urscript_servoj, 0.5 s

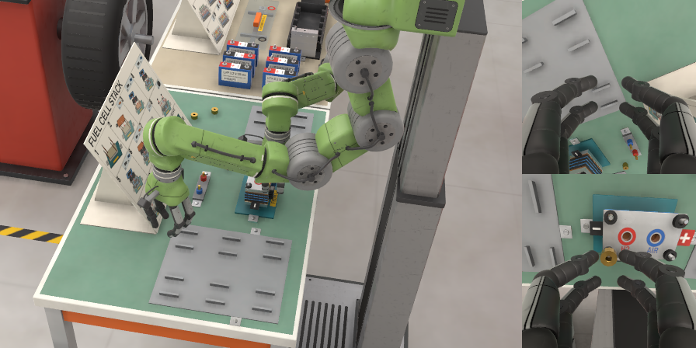R joints -63 -31 62 77 127 139 -85, 231 99 92, 0 0 -100, 7 -100 0, 23, tips 18 -19 147, 18 20 146, -18 18 146, -18 -18 147. L joints 15 -20 58 74 124 142 -95, 445 295 107, 2 1 -100, 91 -42 2, 28, tips 18 22 147, 18 -22 147, -18 -22 147, -18 22 146. Torso joints 826. Base. Camera 117 1385 1296, 8 -73 -67, -99 -16 5
servoj([-1.0995, -0.5433, 1.0886, 1.3499, 2.2096, 2.4322, -1.4791]) # right
rq_move(209) # right
set_thumb([0.018, -0.019, 0.147]) # right
set_index([0.018, 0.020, 0.146]) # right
set_middle([-0.018, 0.018, 0.146]) # right
set_ring([-0.018, -0.018, 0.147]) # right
servoj([0.2575, -0.3525, 1.0056, 1.2957, 2.1627, 2.4854, -1.6661]) # left
rq_move(199) # left
set_thumb([0.018, 0.022, 0.147]) # left
set_index([0.018, -0.022, 0.147]) # left
set_middle([-0.018, -0.022, 0.147]) # left
set_ring([-0.018, 0.022, 0.146]) # left
set_torso([0.826])
set_base([0.000, 0.000, 0.0000])

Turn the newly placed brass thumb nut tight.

servoj([-1.0519, -0.6762, 1.2726, 1.2364, 2.2886, 2.3164, -2.4762]) # right
rq_move(225) # right
set_thumb([0.018, -0.014, 0.147]) # right
set_index([0.018, 0.016, 0.146]) # right
set_middle([-0.018, 0.015, 0.146]) # right
set_ring([-0.018, -0.014, 0.147]) # right
rq_move(198) # left
set_middle([-0.018, -0.022, 0.146]) # left
